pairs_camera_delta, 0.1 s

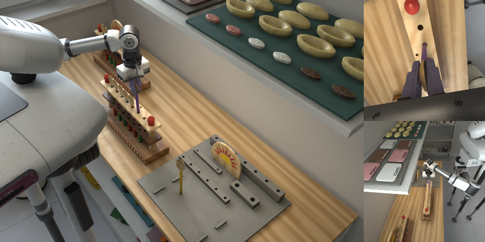R -173 -115 1288, 0 73 69, -79 42 -44, 9. Base. Camera 1101, 0 -72 -69

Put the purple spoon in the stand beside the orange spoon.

position x=+0 y=+13 z=+12 grip=-9 | base forward=+0 left=+0 turn_left=+0.0
